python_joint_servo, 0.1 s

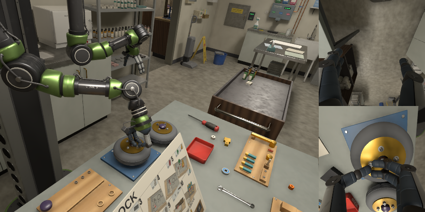R joints -39 18 69 -34 -66 -118, 523 71 77, -2 -1 -100, -97 24 2, 0, tips 0 -9 128, 12 9 131, -12 4 128. L joints 63 -8 118 -43 -111 -86, 166 550 193, 4 13 -99, -98 17 -1, 126, tips 0 75 145, 12 -74 147, -12 -74 147. Torso joints 845. Base. Camera 837 -486 648, -35 79 -50, 88 46 12
right.servo_j([-0.688, 0.307, 1.203, -0.597, -1.143, -2.066])
right.gripper.move(0.000)
right.move_thumb(0.000, -0.009, 0.128)
right.move_index(0.012, 0.009, 0.131)
right.move_middle(-0.012, 0.004, 0.128)
left.servo_j([1.098, -0.132, 2.066, -0.746, -1.931, -1.495])
left.gripper.move(0.126)
left.move_thumb(0.000, 0.075, 0.145)
left.move_index(0.012, -0.074, 0.147)
left.move_middle(-0.012, -0.074, 0.147)
torso.move(0.845)
base.move(0.000, 0.000, 0.000)

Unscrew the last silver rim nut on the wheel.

right.servo_j([-0.626, 0.220, 1.319, -0.255, -0.883, -2.749])
right.move_thumb(0.000, -0.005, 0.126)
right.move_index(0.012, 0.002, 0.127)
left.servo_j([1.097, -0.131, 2.065, -0.747, -1.931, -1.494])
